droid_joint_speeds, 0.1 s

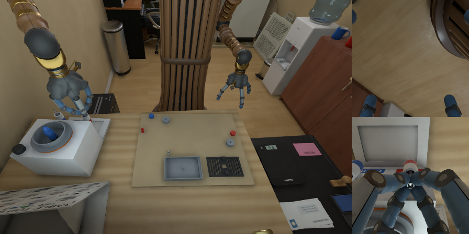R joints 76 96 -115 112 87 -65 -7, 555 -486 969, 0 0 -100, 74 67 0, 8, tips 0 -14 179, 15 -1 178, 0 14 179, -14 0 180. L joints 0 -46 9 138 0 -92 95, 201 323 752, 0 11 -99, 20 -97 -10, 195, tips 0 110 179, 110 0 179, 0 -110 179, -110 0 179. Torso joints 420. Base. Camera 1036 -111 1492, -65 4 -76, 1 100 4

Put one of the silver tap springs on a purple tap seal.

[-0.02, -0.03, -0.08, -0.03, -0.05, 0.06, 0.01, 1.00, 0.000, 0.000, 0.000, 0.000, 0.000, 0.000, 0.000, 0.000, 0.000, 0.000, 0.000, 0.000, 0.00, 0.00, 0.00, 0.03, 0.00, -0.03, 0.00, 0.00, 0.000, 0.000, 0.000, 0.000, 0.000, 0.000, 0.000, 0.000, 0.000, 0.000, 0.000, 0.000, -0.014, 0.000, 0.000, 0.00]
